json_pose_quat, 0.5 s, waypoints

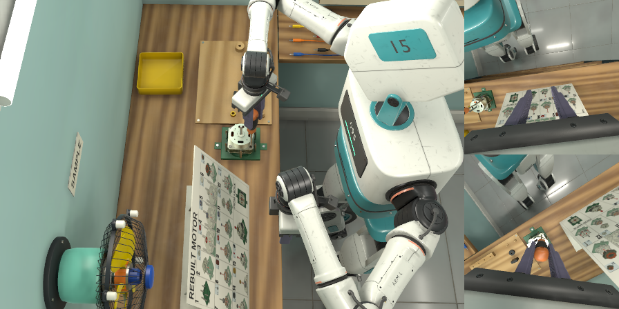R 357 -175 220, 0 0 -100, 76 65 0, 31. L 339 177 283, 0 0 -100, 16 99 0, 51. Base. Camera 526 628 1578, -6 -46 -89, -99 14 -1
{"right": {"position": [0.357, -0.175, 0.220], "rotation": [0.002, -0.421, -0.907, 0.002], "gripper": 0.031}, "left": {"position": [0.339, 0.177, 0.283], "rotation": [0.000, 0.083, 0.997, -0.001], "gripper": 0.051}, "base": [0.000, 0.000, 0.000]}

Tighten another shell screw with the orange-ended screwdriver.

{"right": {"position": [0.363, -0.175, 0.219], "rotation": [-0.002, -0.849, -0.529, 0.001], "gripper": 0.022}, "left": {"position": [0.339, 0.176, 0.283]}, "base": [-0.001, 0.000, 0.000]}
